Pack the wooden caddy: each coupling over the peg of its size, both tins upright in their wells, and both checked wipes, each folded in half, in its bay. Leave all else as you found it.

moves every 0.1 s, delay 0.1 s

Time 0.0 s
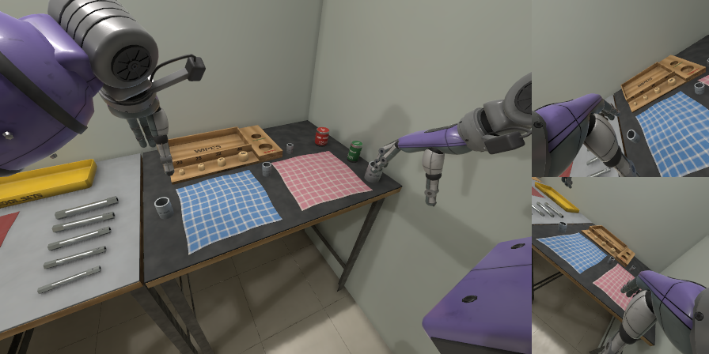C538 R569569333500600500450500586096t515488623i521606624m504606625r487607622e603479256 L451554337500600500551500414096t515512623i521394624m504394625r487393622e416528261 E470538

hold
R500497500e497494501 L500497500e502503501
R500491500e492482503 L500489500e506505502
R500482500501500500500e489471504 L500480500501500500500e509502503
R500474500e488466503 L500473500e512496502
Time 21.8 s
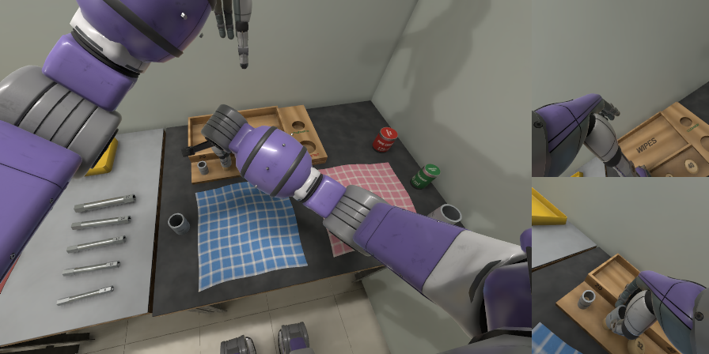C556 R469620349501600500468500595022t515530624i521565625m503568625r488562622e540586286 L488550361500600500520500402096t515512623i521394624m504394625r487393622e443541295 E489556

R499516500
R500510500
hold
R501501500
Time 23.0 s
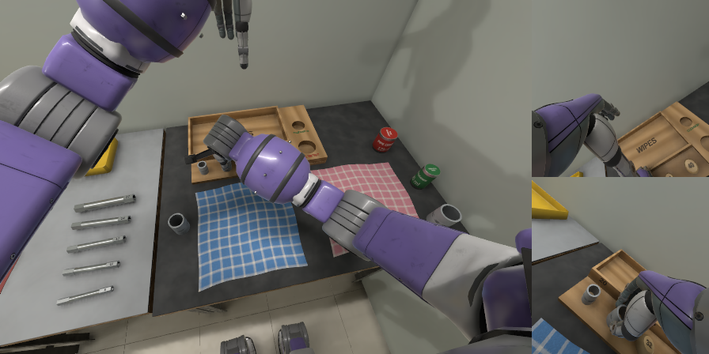C556 R469626349501600500468501595027t515527624i521567625m503569625r488565622e540587285 L488550361500600500520500402096t515512623i521394624m504394625r487393622e443541295 E489556

R500488500t500488500i500511500m500512500r500511500
R502480500500501500500t500484500i500515500m501515500r500518500
R511478499t500482500i500517500m501517500r500515500
R522482497500503500500m501510500r500514500
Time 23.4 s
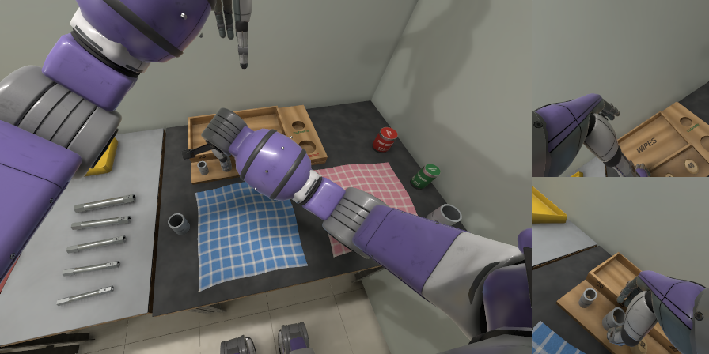C556 R470620348501600500468500595054t515513624i521581625m504584625r487580622e540587286 L488550361500600500520500402096t515512623i521394624m504394625r487393622e443541295 E489556

R538490494500504500500i500506500m500504500e531505496
R549496492500506500500e541507491
R557498491499506500500
R558499490499506500500
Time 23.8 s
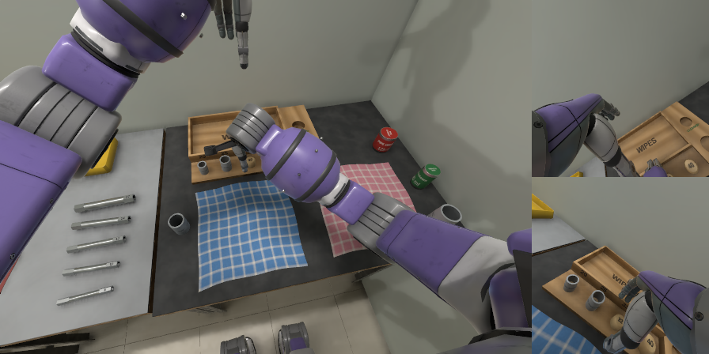C556 R486616346500600500474500597072t515504624i521590625m504591625r487590622e551588284 L488550361500600500520500402096t515512623i521394624m504394625r487393622e443541295 E489556

R557499490500506500500
R557499489500507500500
R556499489499507500500
R557499488499506499500
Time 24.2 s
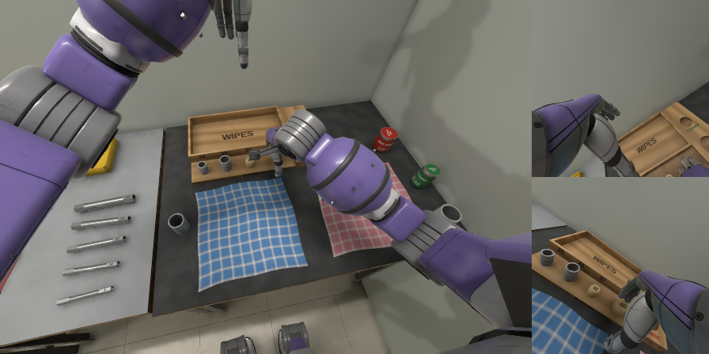C556 R509615341500600500483500599072t515503624i521590625m504591625r487591622e570590276 L488550361500600500520500402096t515512623i521394624m504394625r487393622e443540295 E489556

R556499487500506499500e546488477
R555499486500506500500
R555499486500506500500
R555500485499507500500
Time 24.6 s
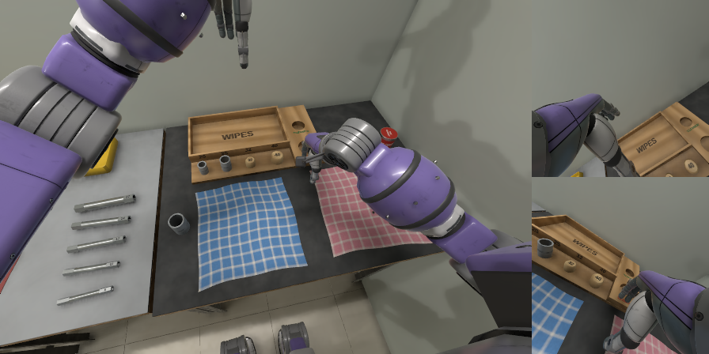C556 R533615336500600500492500600072t515503624i521590625m504591625r487591622e589586266 L488550361500600500520500402096t515512623i521394624m504394625r487393622e443541295 E489556

R555499485499507499500
R556499484500507500500
R556499483500506500500
R555499481500506500500
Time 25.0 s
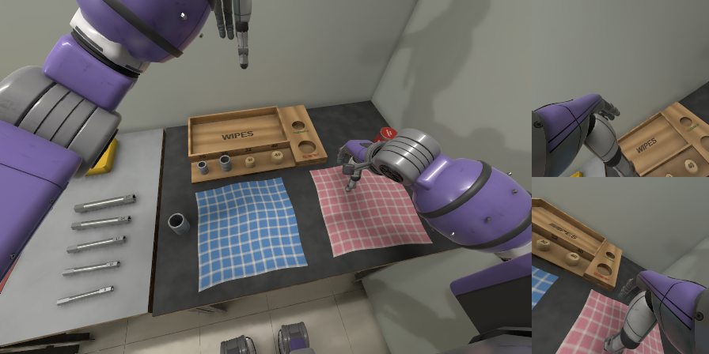C556 R555615329499600500501500600072t515503624i521590625m504591625r487591622e606576253 L488550361500600500520500402096t515512623i521394624m504394625r487393622e443541295 E489556

R554499481500506499500
R553499481500506499500
R553499480499507500500
R554499479499507500500
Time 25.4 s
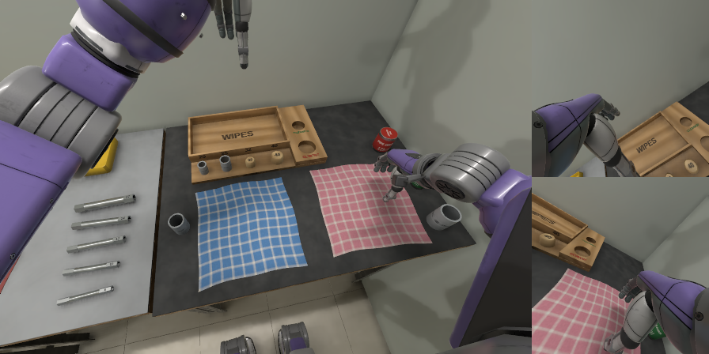C556 R577614322500600501509500600072t515503624i521590625m504591625r487591622e617562237 L488550361500600500520500402096t515512623i521394624m504394625r487393622e443541295 E489556

R555499478500507499500
R554499478500507499500
R553500478500507499500
R551501478500506499500
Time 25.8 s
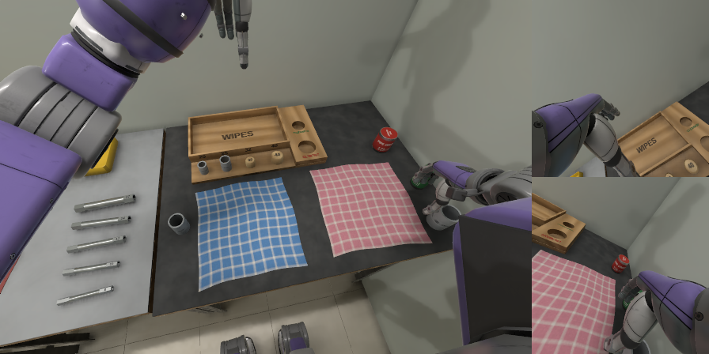C556 R596614314499600500518500598072t515503624i521590625m504591625r487591622e617557219 L488550361500600500520500402096t515512623i521394624m504394625r487393622e443541295 E489556

R541506482500505499500
R529511488500504500500
R515510494
R505504498
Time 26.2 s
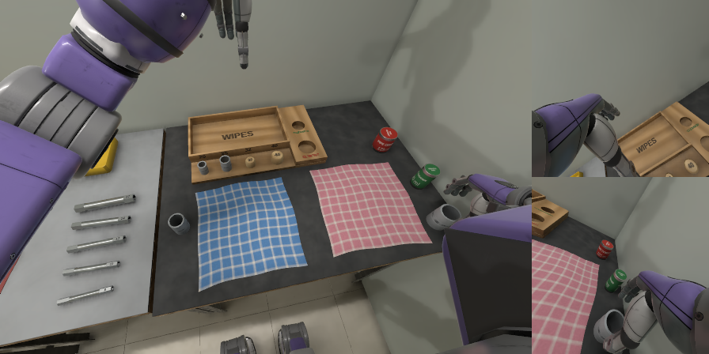C556 R614616306499600501526500597072t515503624i521590625m504591625r487591622e615555209 L488550361500600500520500402096t515512623i521394624m504394625r487393622e443541295 E489556

hold
hold
R500508500499500499500t500508500i500493500m500494500r500495500
R501516499t500514500i500488500m500489500r500490500
R501520500t500514500i500487500m500488500r500489500
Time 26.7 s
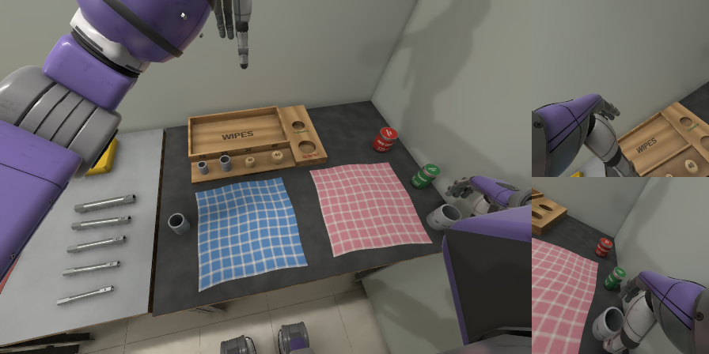C556 R615618306500600500526500597069t515505624i521588625m504589625r487590622e615555209 L488550361500600500520500402096t515512623i521394624m504394625r487393622e443541295 E489556

R500517500t500511500i500489500m500488500r500488500
R500511500500499500500t500504500i500498500m500499500r500494500
Rt501516498i500493499m500498500r500496500
Rt502531491i499484496m500495498
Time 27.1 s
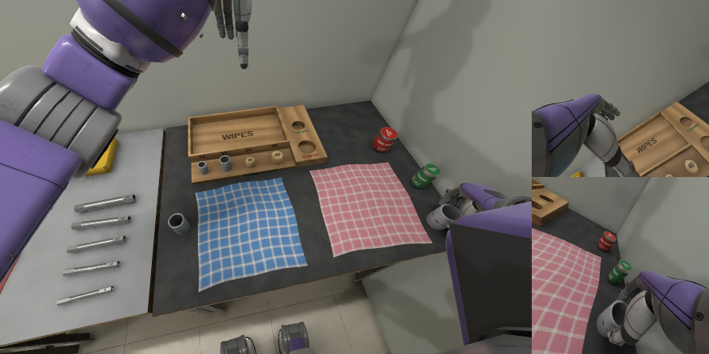C556 R615624306500600500525500597044t515517624i521576625m504576625r487576622e614558210 L488550361500600500520500402096t515512623i521394624m504394625r487393622e443541295 E489556

Rt503537487i499478494m501491497
Ri499477494
Rt504536487i499472493m501486497r500496500
Rt504534488i499473493
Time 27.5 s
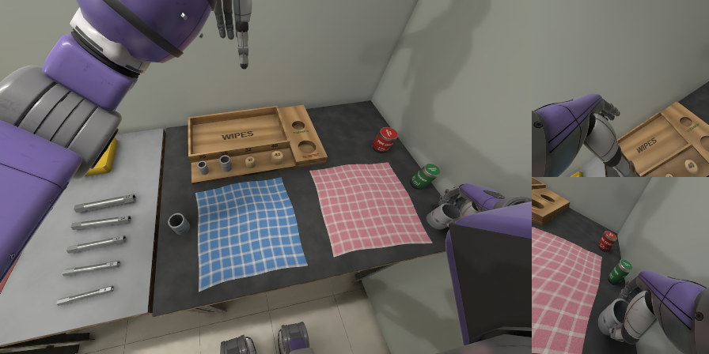C556 R615624306500600500525500597040t515523624i522577625m504578625r487574622e614558210 L488550361500600500520500402096t515512623i521394624m504394625r487393622e443541295 E489556

Rt504531489i498475494m501487497
R498499501t503526492i498481496m501490498
R492490504t502521494i498484497m500493498
R483481508500498500500t501518496i499486498
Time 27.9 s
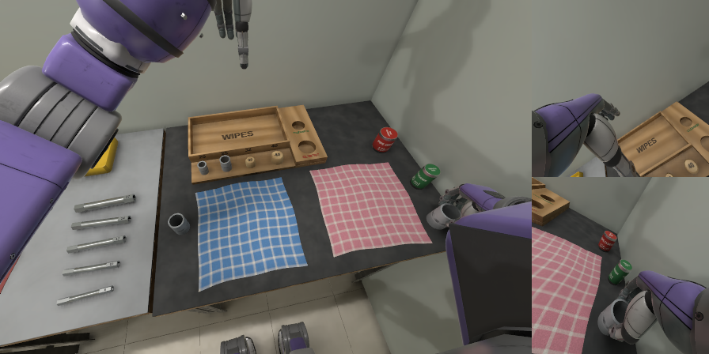C556 R615624306500600500525500597040t516522624i521577625m504577625r488571622e614558210 L488550361500600500520500402096t515512623i521394624m504394625r487393622e443541295 E489556

R468481515500495500500t501517496i499487498m501494499e506499515
R455488521500493500500t501516497i499486498e507503526
R449493525500493500500e507507534
R447494526500493500500t502521495i499484497m500493498
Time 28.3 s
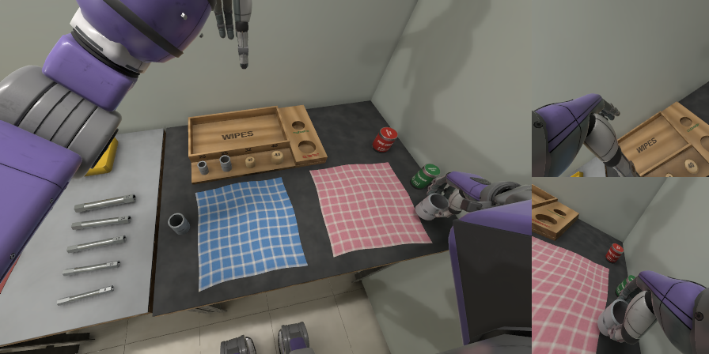C556 R606619310500600500521500598041t515521624i521577625m504576625r488571622e616558215 L488550361500600500520500402096t515512623i521394624m504394625r487393622e443540295 E489556

R446495526500493500500t502523494
R447495525500493501500
R448496525500492501500
R447495525500492501500
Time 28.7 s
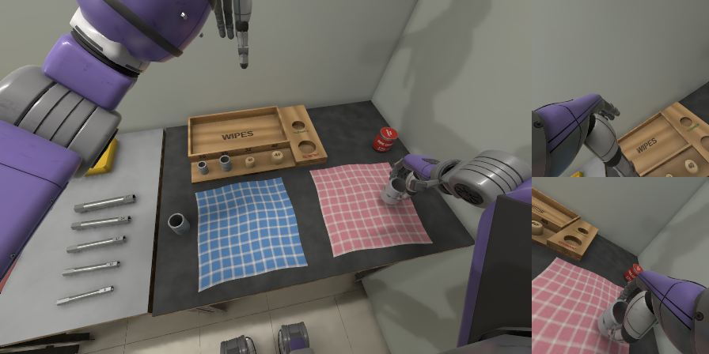C556 R581616322501600499510501600041t515520624i521576625m503576625r488571622e617561233 L488550361500600500520500402096t515512623i521394624m504394625r487393622e443540295 E489556

R448495525500493500500
R448495525500493501500
R446495526501492501500
R446495525501492501500
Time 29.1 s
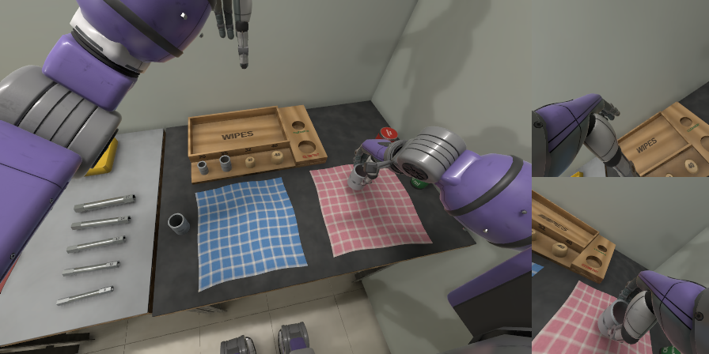C556 R563615331501600499501501600040t515520624i521576625m503576625r488571622e611569252 L488550361500600500520500402096t515512623i521394624m504394625r487393622e443540295 E489556

R446495525501492500500
R446495525500492500500
R447495525500493501500
R446495526500493501500
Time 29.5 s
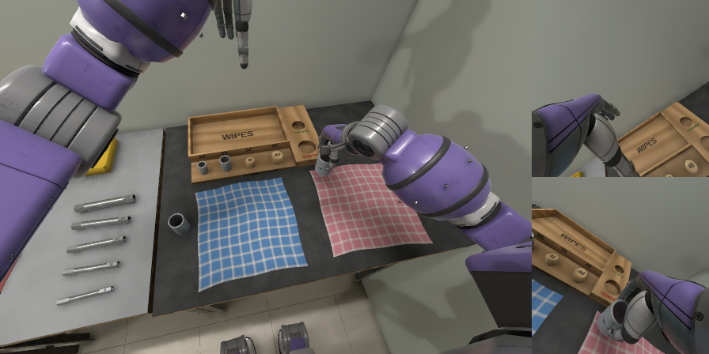C556 R538613342501600499488501599040t515520624i521576625m503576625r488571622e595580268 L488550361500600500520500402096t515512623i521394624m504394625r487393622e443540295 E489556

R448496525501493501500
R449498524501493500500
R458504519501494500500
R470508514501496500500
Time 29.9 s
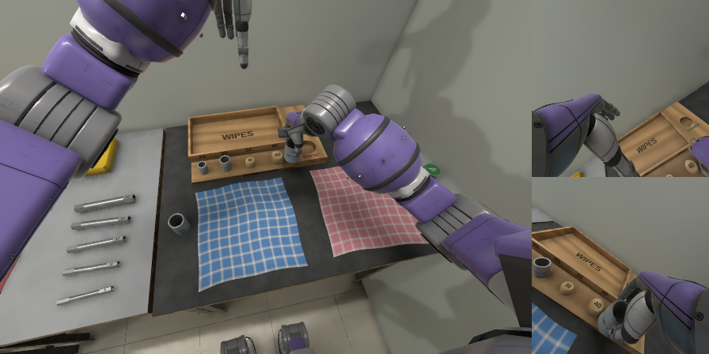C556 R517611353501600499479501598040t515520624i521576625m503576625r488571622e577583282 L488550361500600500520500402096t515512623i521394624m504394625r487393622e443540295 E489556

R486507507500498501500
hold
R500500500
R500500500501500500500
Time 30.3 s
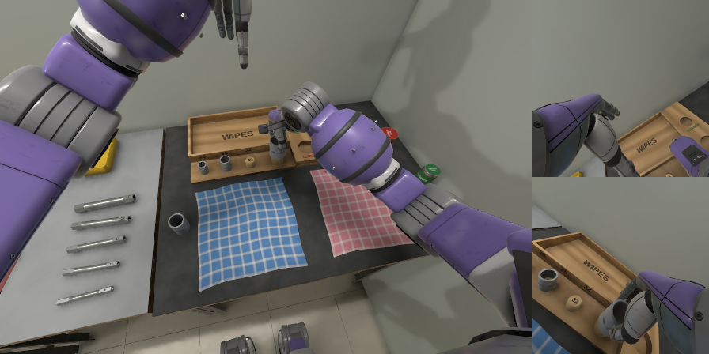C556 R509613357500600499475501597040t515520624i521576625m503576625r488571622e570584285 L488550361500600500520500402096t515512623i521394624m504394625r487393622e443540295 E489556

R500500500
hold
hold
hold
R501505499
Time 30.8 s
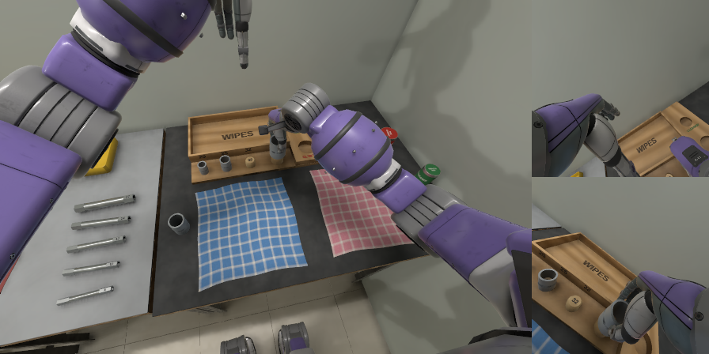C556 R509613357500600500475500597040t515520624i521576625m503576625r488571622e570584285 L488550361500600500520500402096t515512623i521394624m504394625r487393622e443540295 E489556

R501510499
R501513499
R500513500
R500513500t501523495i500484497m501494499
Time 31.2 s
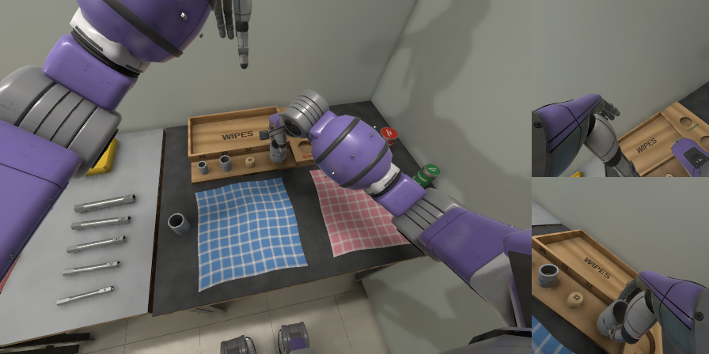C556 R509617356500600500475500597040t515520624i521576625m503576625r488571622e570585284 L488550361500600500520500402096t515512623i521394624m504394625r487393622e443541295 E489556

R500512500
R500507500
Rt501521495
R500500500t501520495i498485497
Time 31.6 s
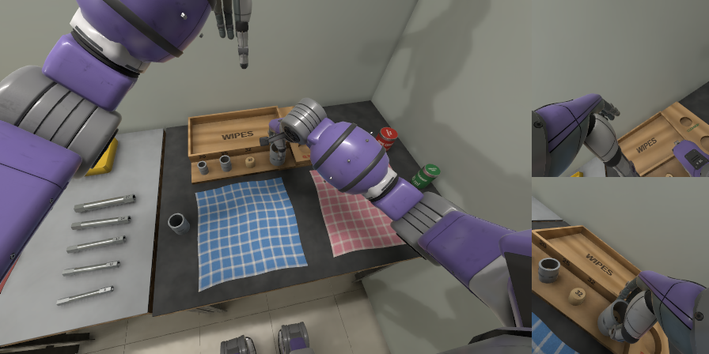C556 R509621356500600500475500597040t515521624i522576626m504576625r488571622e570586282 L488550361500600500520500402096t515512623i521394624m504394625r487393622e443541295 E489556

Rt501519495i498486497m501494498
Rt501514497i499490498m501496499 L499502499t500498501i500502501m500503500r500503500
R500501500t500505500i500496500m500499500 L494510491t500492501i500508501m500508500r500508500e485504496
R500502500t501500500i501500500m500501500r500501500 L487519482t500489501i500511501m500512500r500512500e469507492
Rt500499500i501501500m500501500r500502500 L480529473500501500500t500488500i500513500m500512500r500512500e456509487
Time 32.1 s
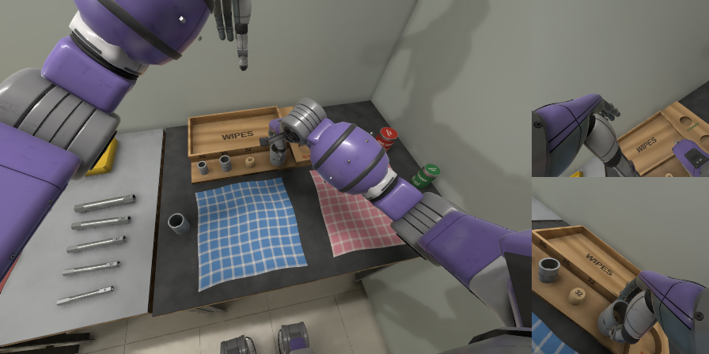C556 R509621357500600500475500597042t514519624i522576625m504576625r488571622e570586282 L487552360500600500520500402096t515509624i521398625m504397625r488397622e441541294 E489556

Rt500499500i500502500m500502500r500503500 L476537467t500488500i500511500m500512500r500512500e452516482
R500499500t500498500i500502500m500503500r500503500 L474541464t500494500i500503500m500502500r500506500e455523476
R500496500t500493500i500506500m500506500r500507500 L474541463499501500500t500480499i500510500m500507499r500504500
R500486500t500489500i499510500m500510500r500514500 L475540463t500498500i500501500m500501500r500502500
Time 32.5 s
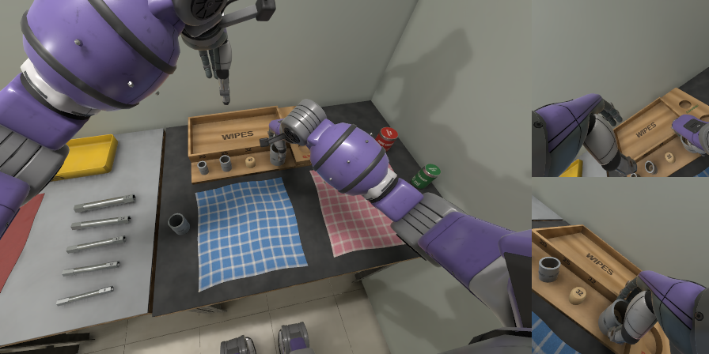C556 R509622356500600500475500597046t514518625i522578626m504579625r487573622e570586282 L478565347500600501519501402068t515494624i521412626m504411625r488412622e423548287 E489556

R502479499t500488500i499511500m500511500r500515500 L474542463499501500500t500486499i500508500m500506500
R509477498500501500500i499506500m500506500 L474539465t500507501i500498500m500501501
R519481496t501496500 L473541464499501500500t500506500
R533485492499503500500 L475540463m500499500
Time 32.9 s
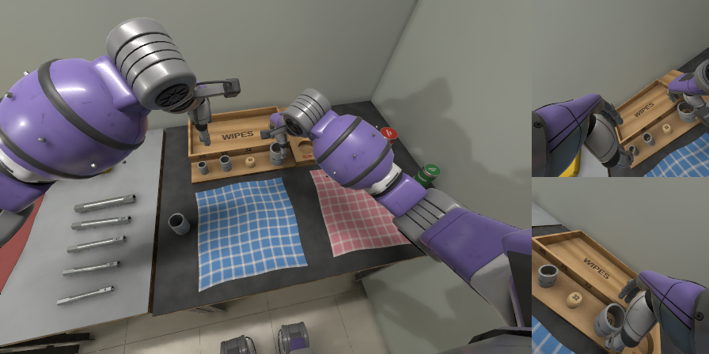C556 R510615356500600500475500597070t514505625i521590626m504590625r487589622e571585283 L467582333500600501518501402052t515484624i521418626m504415625r488413622e409559273 E489556

R545488489499504500500 L475540463499501500500e469510455
R551490488500504500500 L475540464500501500500e472510452
R552491489500504500500 L474540464500501500500e474508450
R551492488499504500500 L475540465
